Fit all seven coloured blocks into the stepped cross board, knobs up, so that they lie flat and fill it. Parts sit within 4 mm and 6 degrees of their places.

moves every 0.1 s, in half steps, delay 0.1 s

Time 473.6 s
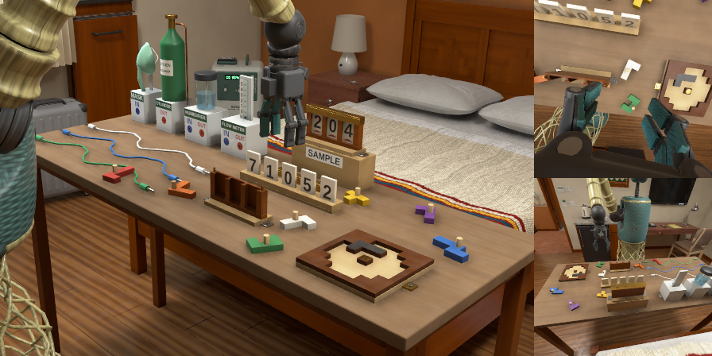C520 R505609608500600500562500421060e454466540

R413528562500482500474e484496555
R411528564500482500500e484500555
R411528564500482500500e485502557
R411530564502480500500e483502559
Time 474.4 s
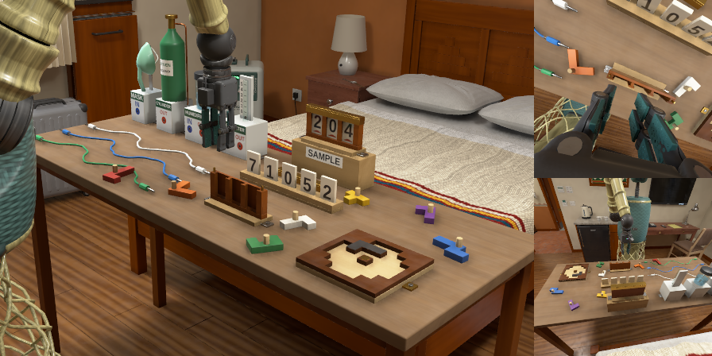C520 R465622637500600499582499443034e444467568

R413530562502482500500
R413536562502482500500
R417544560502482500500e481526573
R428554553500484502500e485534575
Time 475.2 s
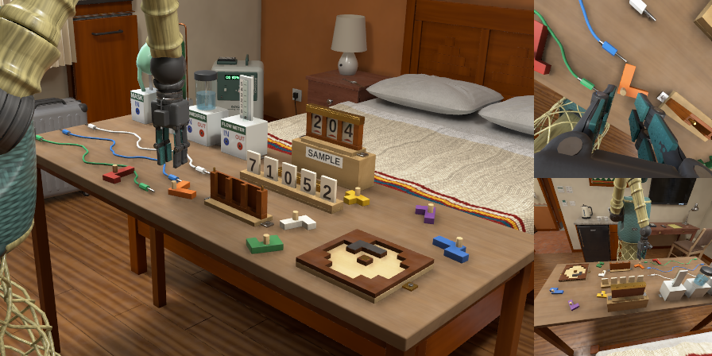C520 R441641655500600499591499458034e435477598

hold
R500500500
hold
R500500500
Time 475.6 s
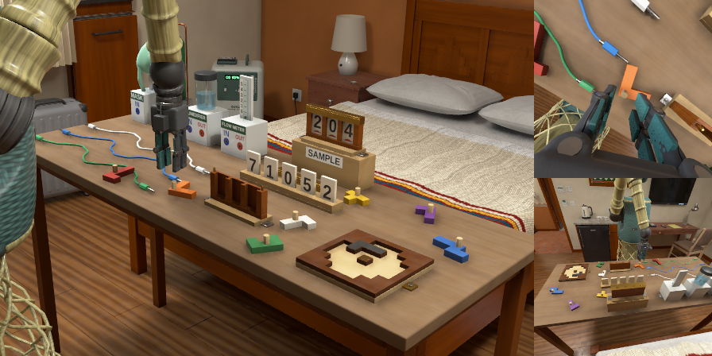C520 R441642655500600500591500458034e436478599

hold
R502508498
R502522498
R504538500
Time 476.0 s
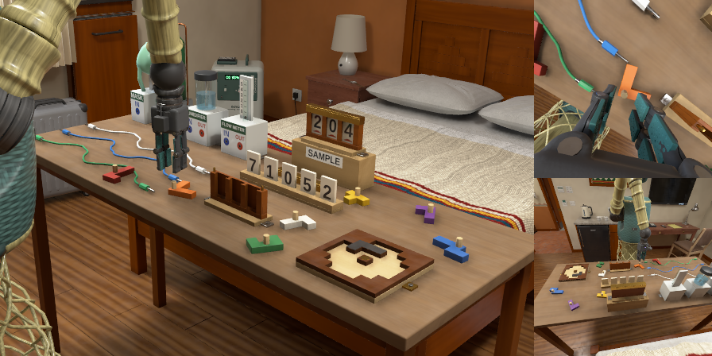C520 R441644655500600500591500458034e436479600

R504550500
R502548500
R500536500502498500500
R500520498
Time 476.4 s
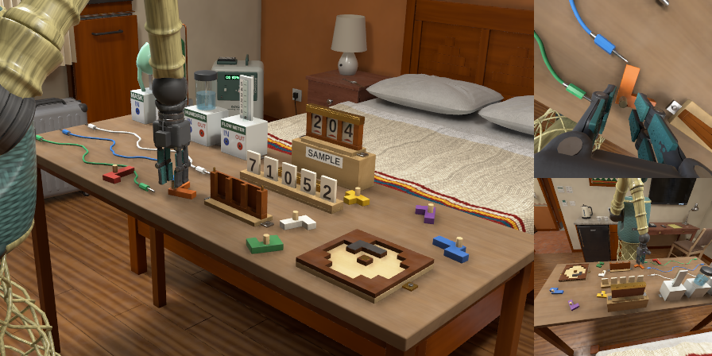C520 R442653655500600500591500458034e437485607

R500508498
hold
hold
R498500500500500498466
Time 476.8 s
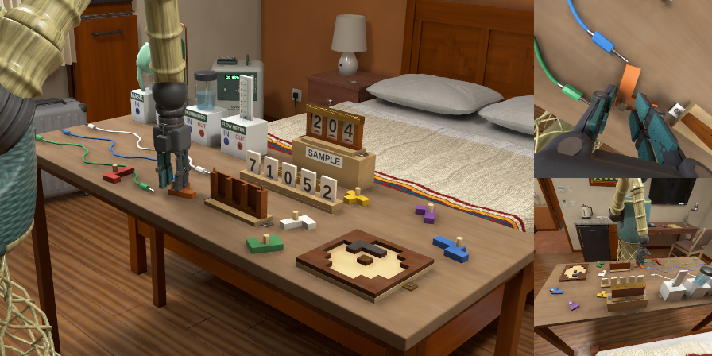C520 R442655655500600500591500459034e437486608

hold
hold
hold
hold
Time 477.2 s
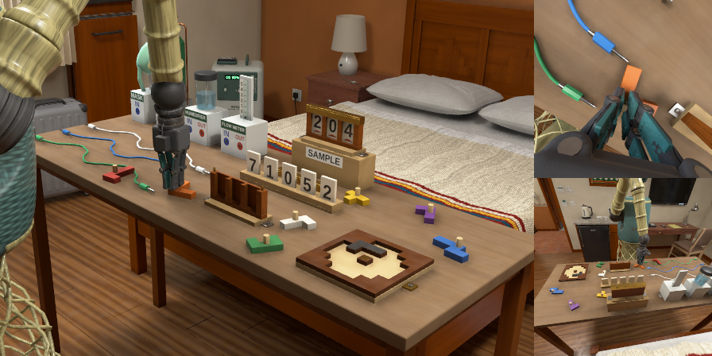C520 R441655655501600500591500458008e436486609

hold
hold
hold
R500482500
R500460500
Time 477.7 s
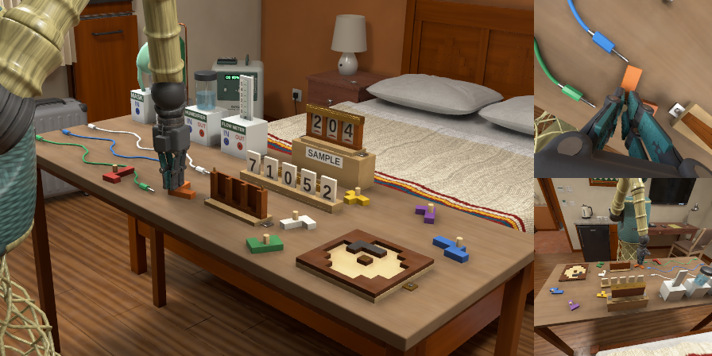C520 R441653655501600500591500459008e436485608

R500432500
R502410496
R509398488498496502500e516444407
R523402475498492502500e527450397
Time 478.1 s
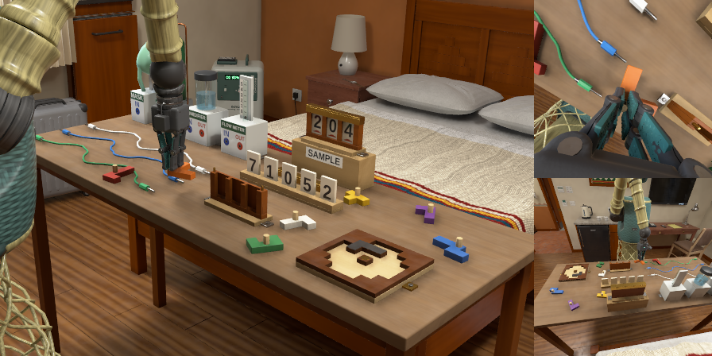C520 R442636653501600500591499460008e435474593

R548426454500488502500
R567456435500484500500
R579480424500478500500
R583494422498474500500
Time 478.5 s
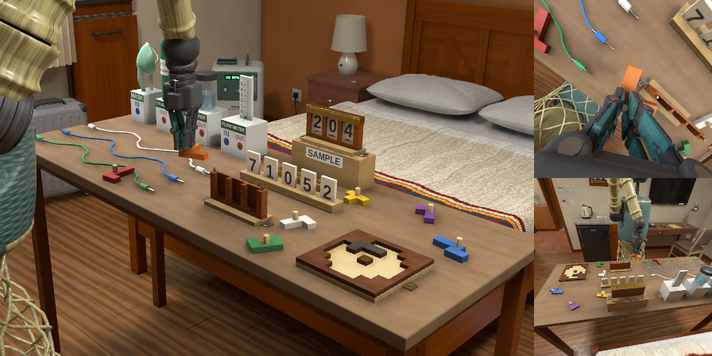C520 R455625641500600501596500471008e445468572

R582500420498472500500e564510413
R582502420498472498500e560514411
R580502420498472498500
R580500420500472498500
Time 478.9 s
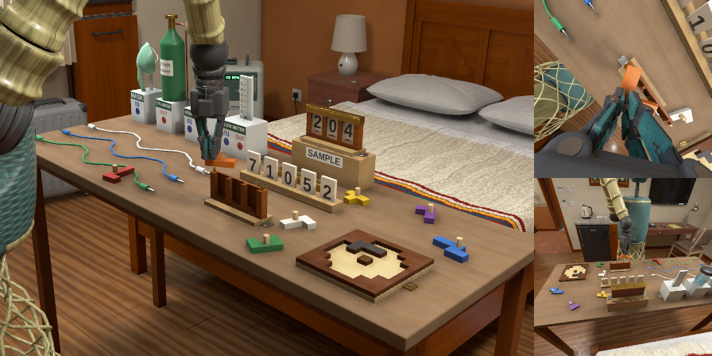C520 R472625624499600501600501491008e459472551

R582500420500472498500
R582500420498472498500
R580500420498472498500e542530400
R583500422498470498500
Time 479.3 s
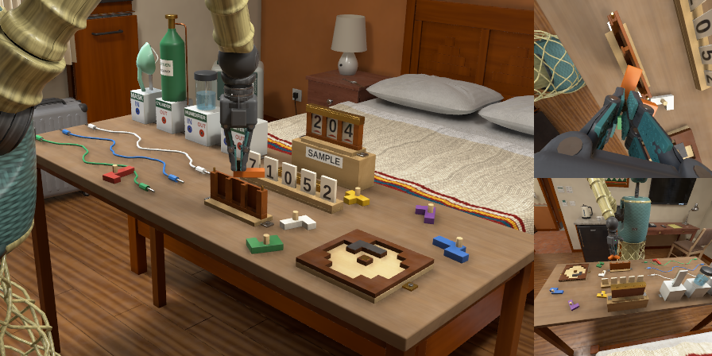C520 R489625607500600501599500512008e468477529

R582500420500472500500
R580500420500472500500
R580500420498472498500
R580500420498472498500e518542409
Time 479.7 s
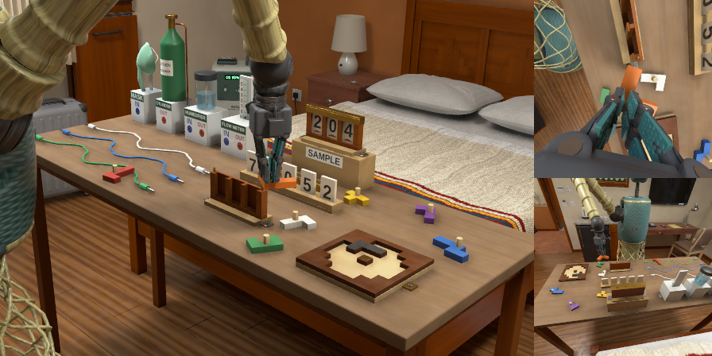C520 R507625590499600501594500533008e474485507

R583498422498472498500e516546407
R582500420500472498500
R581500422500472498500
R581498422498472498500
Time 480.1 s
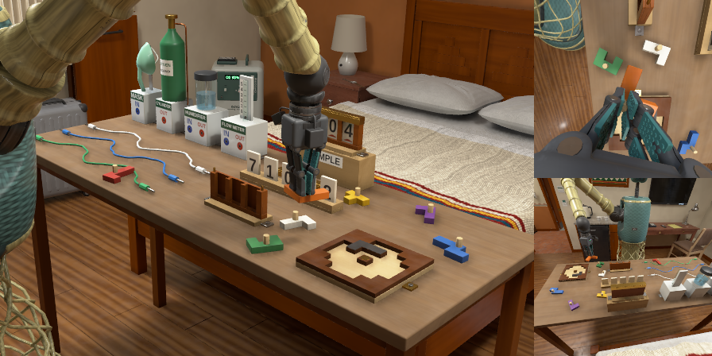C520 R526625571499600501584500554008e477496487

R583498422498472498500e505548432
R583500422500472498500e505552434
R582502420500476498500e505550444
R581508422498478498500e506546456
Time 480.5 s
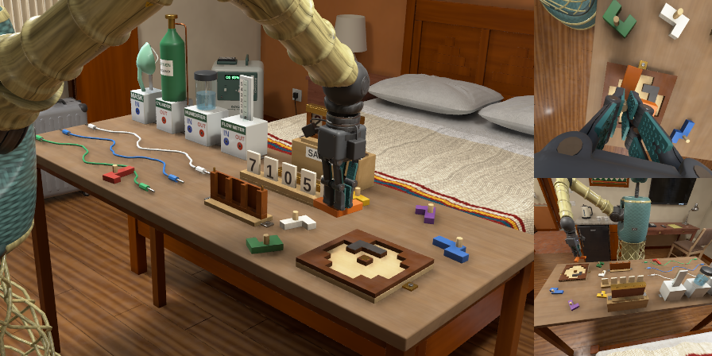C520 R544625553499600501572499569008e478507473

R567534437498484498500e515546473
R552564452498490498500
R531580473498494498500
R514578491
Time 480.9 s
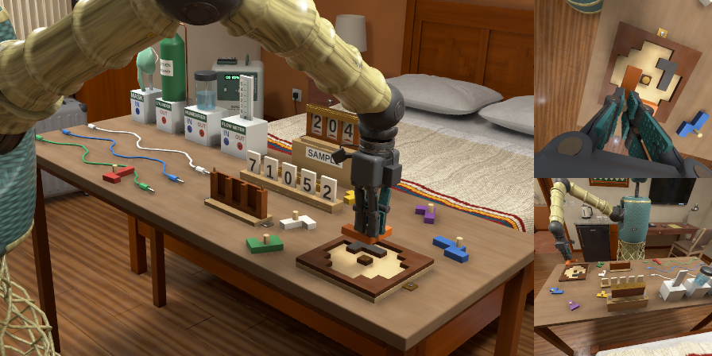C520 R553637544499600501567500574008e482516470

R502560500500500498500e521526511
R498538502
R498518502
hold
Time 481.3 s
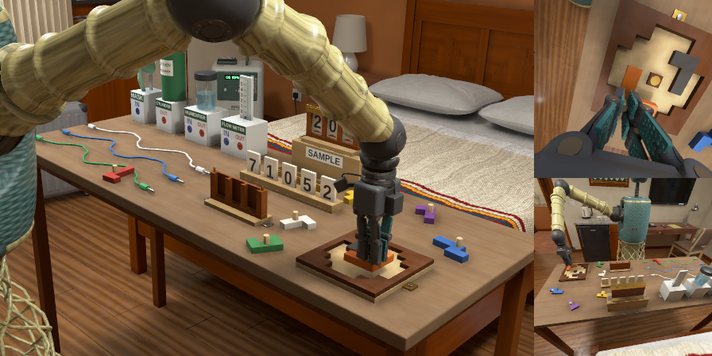C520 R553647544500600501567500574008e485520472

hold
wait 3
R498498502
R498496504
hold
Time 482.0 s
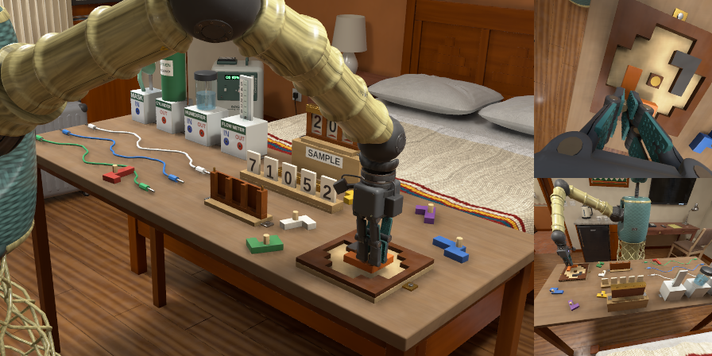C520 R553647545500600501567500574008e485520472

hold
hold
R498504500
R496508498
R496508500
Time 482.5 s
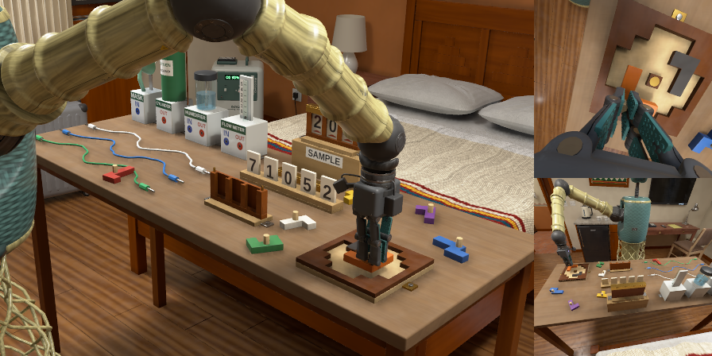C520 R553647545500600501567500574008e486520472

R498506500
R500506502
R500506500
R498506500
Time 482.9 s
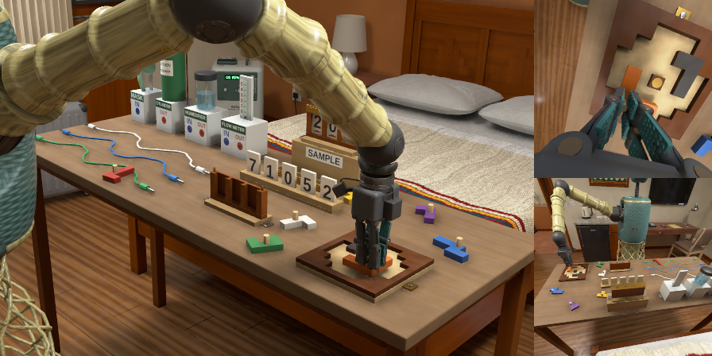C520 R553649545500600501567500574008e486521473

R498506500
R498506500
R500506498
R500506498
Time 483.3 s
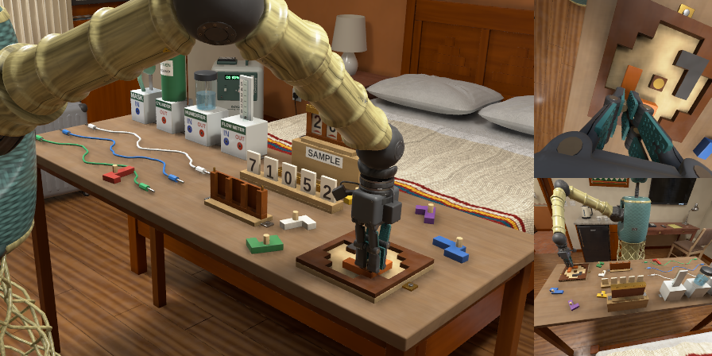C520 R552651544500600501567500574008e487521473

R500506500
R498502500
hold
hold
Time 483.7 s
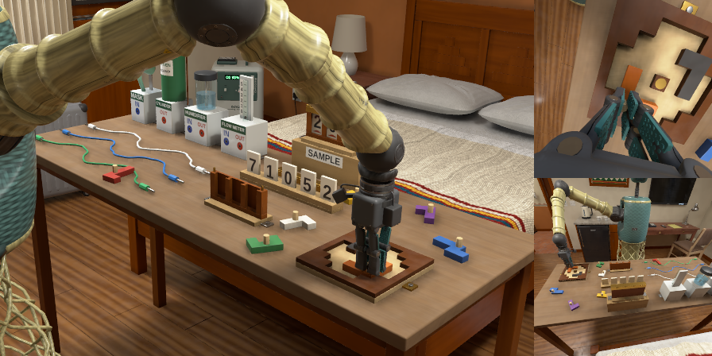C520 R553652544500600501567499574008e487522473

R500500500500500500526
hold
hold
R498500502
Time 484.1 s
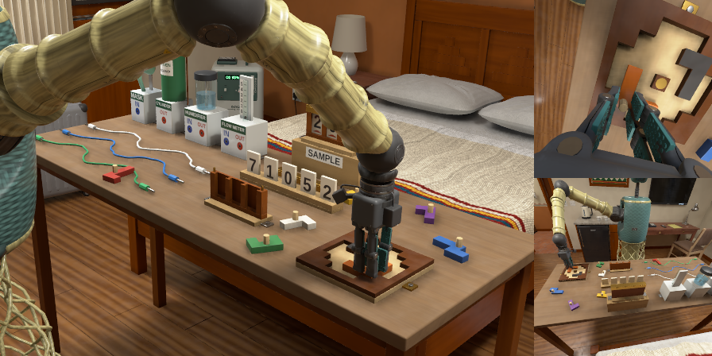C520 R553652544500600501567500574034e487522473

hold
hold
hold
R500480500
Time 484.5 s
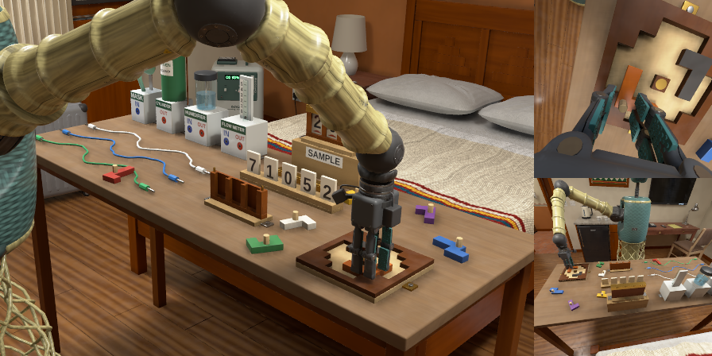C520 R552652544500600501567500574034e487522473

R498460502
R490432508e477474483
R481416517e471466481
R458426536e476460497
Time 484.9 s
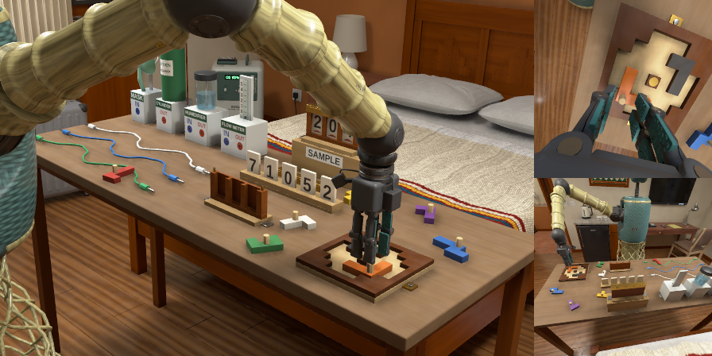C520 R551639546500600501567499574034e482517470

R434450557e483456517
R419476572e491458532
R415492576500498502500e498462542
R413498576500498502500e502466548
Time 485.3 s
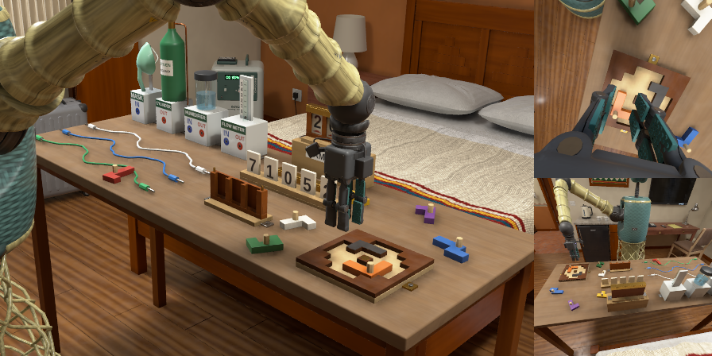C520 R535632559500600501567499575034e480507476

R413500576500498500500e502466552
R413500578500498500500e505468558
R413500578
R413500578502498502500
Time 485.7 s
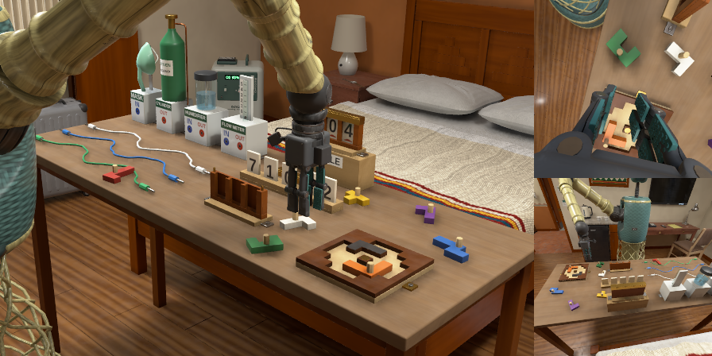C520 R517632576501600500566500575034e480499489

R413500576e501472568
R413500576500498502500e501472574
R413500578500498500500e500472580
R415500578
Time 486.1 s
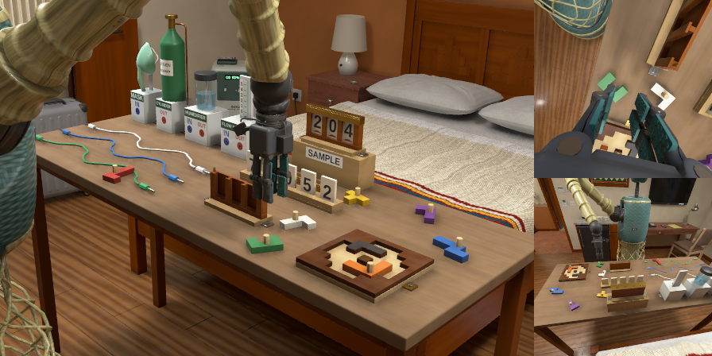C520 R496632594501600500564500576034e480492506

R413498578502498502500
R413498578502498502500
R415500578e490480591
R413500578502498500500e488484593
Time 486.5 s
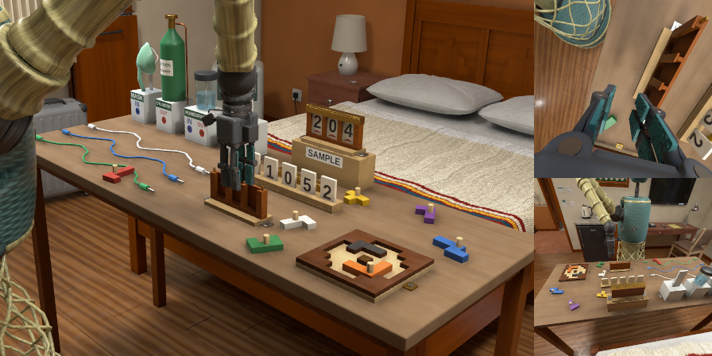C520 R480632608501600500564500577034e478486527

R413500576e482484593
R415500578502498502500
R415500578500498502500
R413500578500498502500
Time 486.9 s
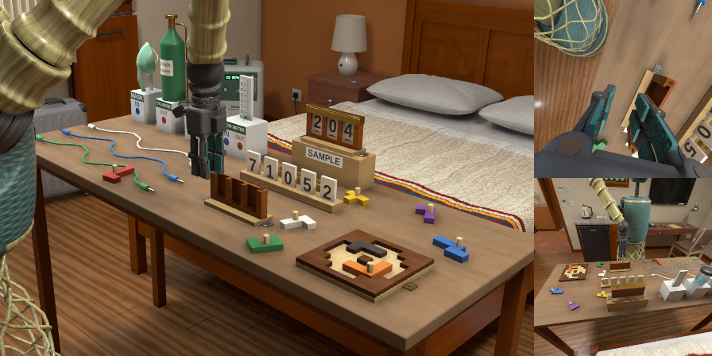C520 R460632626501600499562500578034e473482548

R413500578e468494590
R413498578502498502500e466498588
R415498578e464500586
R413500578502498500500e460502586
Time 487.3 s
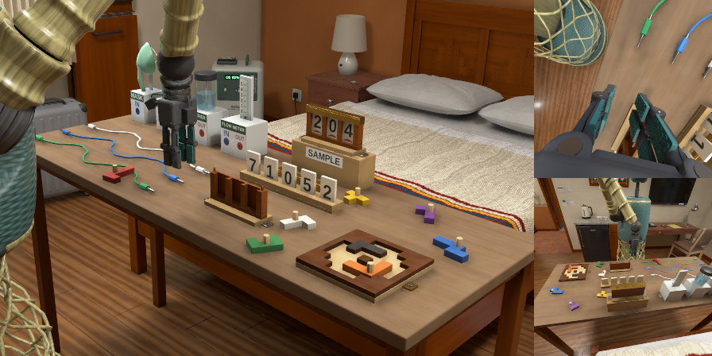C520 R444632641500600500562500579034e464481568

R413500578e458504584
R414498580502498502500e456506580
R413498578e455510578
R413500578500498502500e455512576
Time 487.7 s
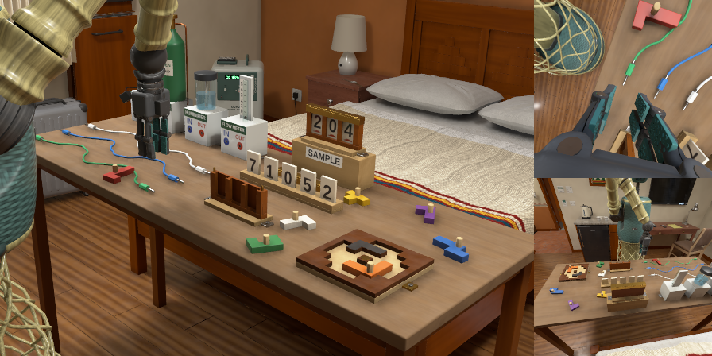C520 R426632657500600500561500579034e454482586

R415500578e453514574
R413502578502498500500e451518572
R413506576
R421520568
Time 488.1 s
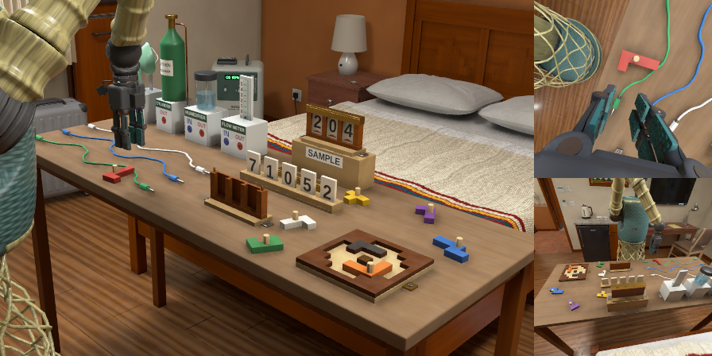C520 R407633674501600500560500580034e443485602

R433534559
R458540540
R481536519
R496522504
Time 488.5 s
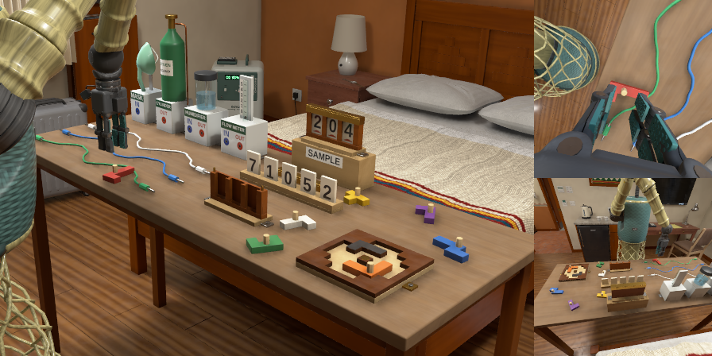C520 R397641682501600500560500580034e436491615

hold
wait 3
R500500500
hold
R500500498
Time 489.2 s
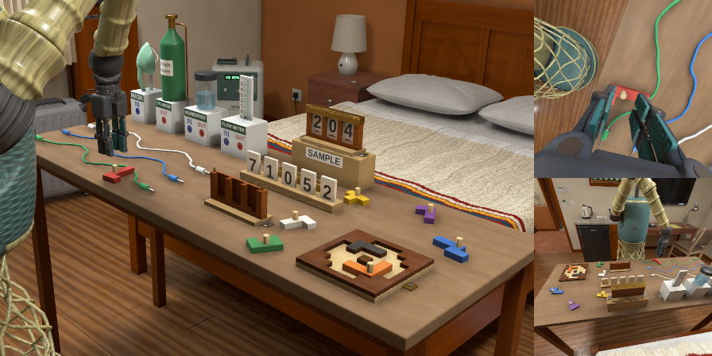C520 R397641682500600500560499580034e435491615

hold
hold
R500500500
R500504500
R502516500
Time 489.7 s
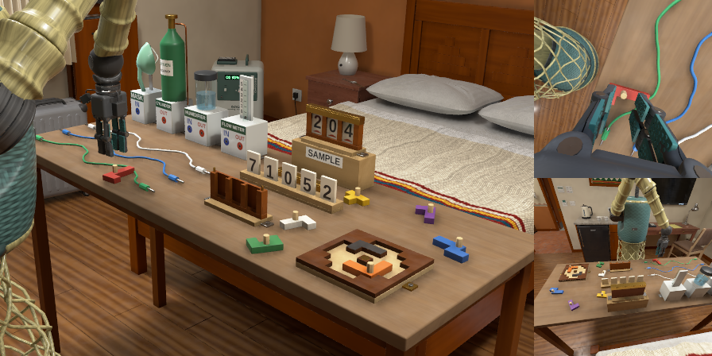C520 R398642682500600500560499580034e435491615

R502530500
R502544502
R502550502e499530528
R502544500500498500500e507530524
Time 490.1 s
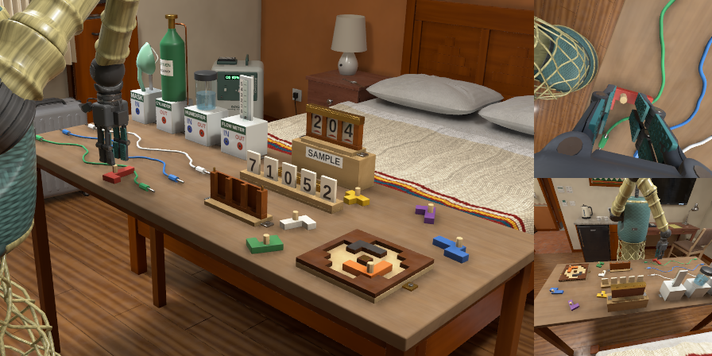C520 R398650682500600500560500580034e435496620

R502530498e511524516
R500516498e506514508
hold
hold
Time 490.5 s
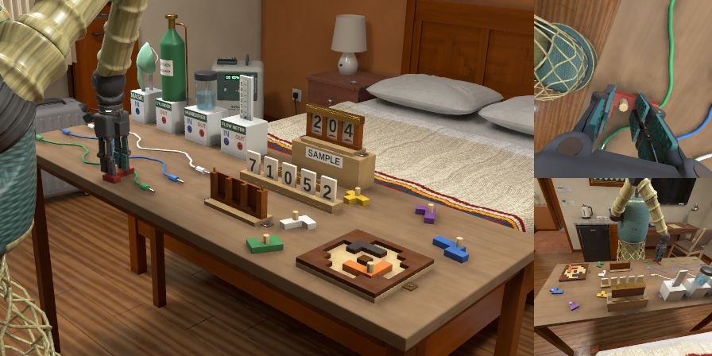C520 R398655682500600500559500581034e436500622

R500498500500500500466
hold
hold
hold
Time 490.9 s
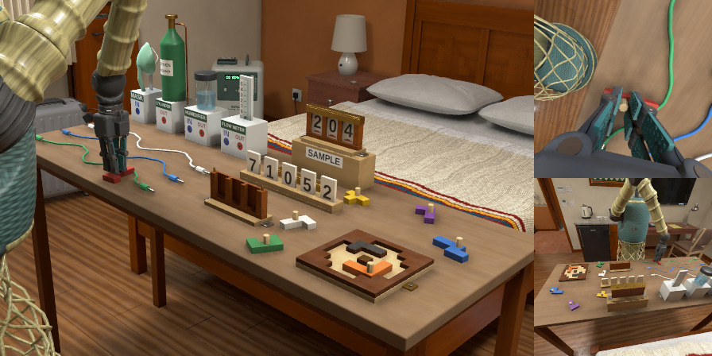C520 R398654682500600500559500581008e436500622

hold
hold
R500484500
R500464500
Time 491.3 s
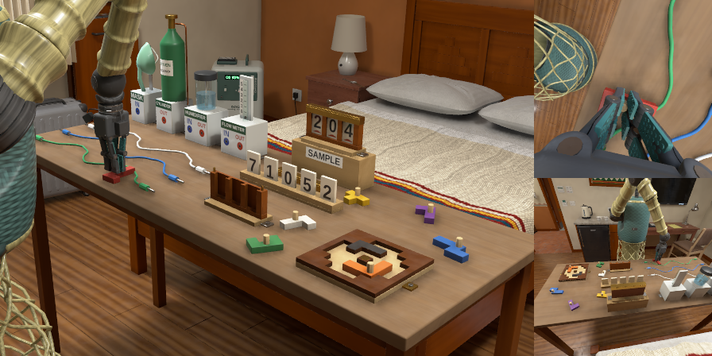C520 R398653682500600500559500581008e436499621

R500436500500502500500
R502414496
R515404485500504500500
R531410473500508500500e537454424
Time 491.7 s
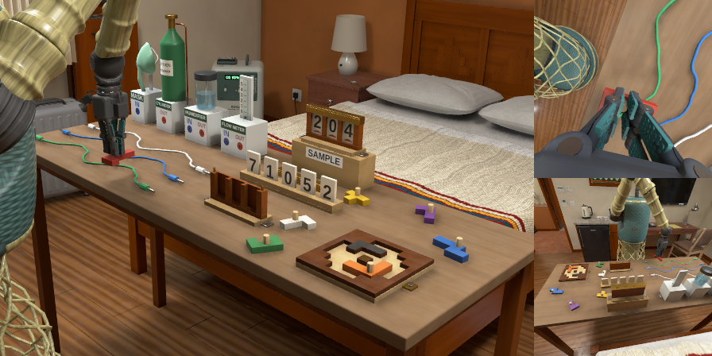C520 R400634680501600501561499579008e439489611

R554436456498514502500e545462422
R573464443498518502500e543468424
R583486432498524500500e539472428
R585496430500528498500e531476433
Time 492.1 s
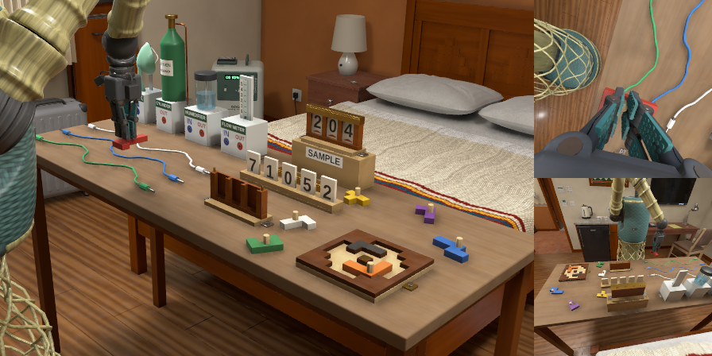C520 R413627669500600500570500571008e448482594

R583498430500530498500e525476435
R583500430498530500500e523478437
R585500432498530500500e521480437
R585500432500530500500e523484437
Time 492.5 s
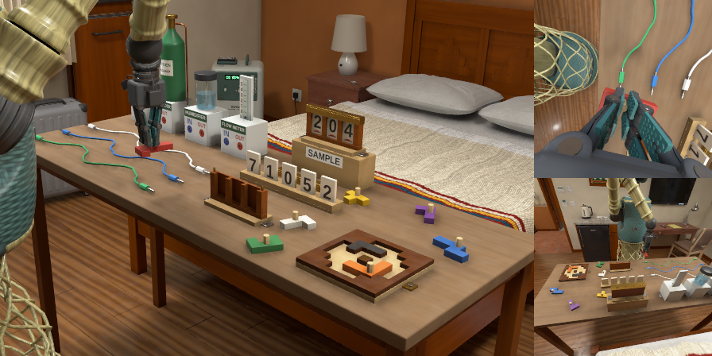C520 R431627654499600500584500554008e454478580

R585500430500530498500e521484435
R585498430500530498500
R585500430498532498500
R583500432498532500500
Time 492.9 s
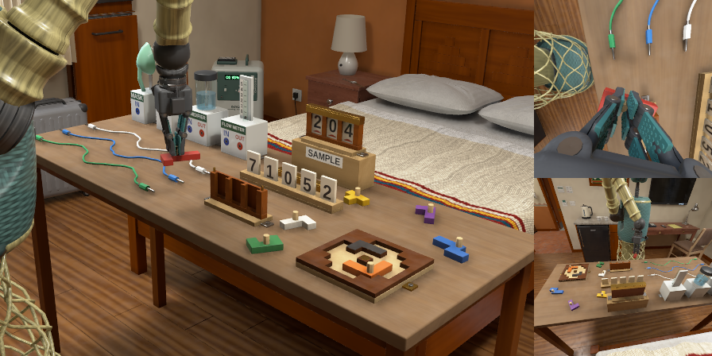C520 R452627637500600501595500530008e458475565

R583500432498530500500e521496435
R585498430500530498500e519496435
R585498430500530498500e515496437
R585498432498530498500e513498439
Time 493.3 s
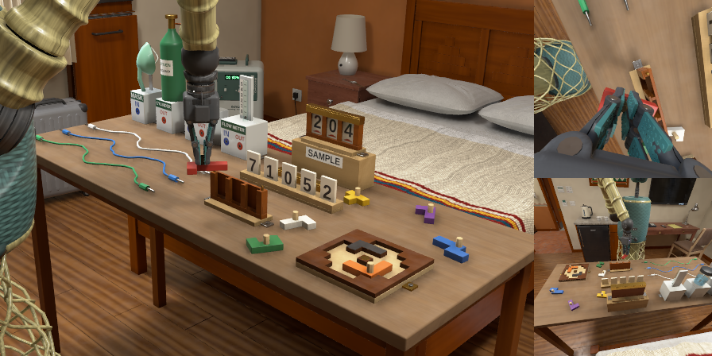C520 R467627624499600501599500511008e463474550

R585500432498530498500
R585500432500530498500
R585498432500532498500
R583498432498532498500e513506443
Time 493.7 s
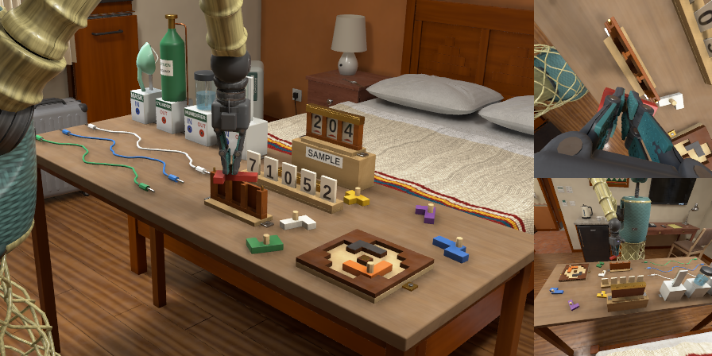C520 R485627609500600501599500488008e466475537

R583498432498530500500e513510443
R587498430498530500500e512510447
R585498430500530498500e510510452
R585498432500530498500e510510456
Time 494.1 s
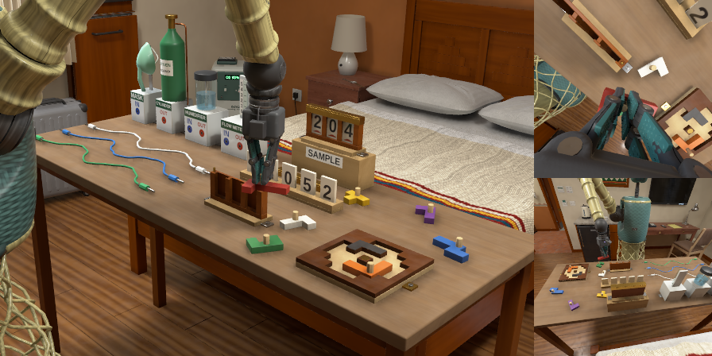C520 R503627594500600501594501466008e469478523

R583500432498530498500e510514460
R585500432498530498500
R585498432500530498500
R585496432500528500500
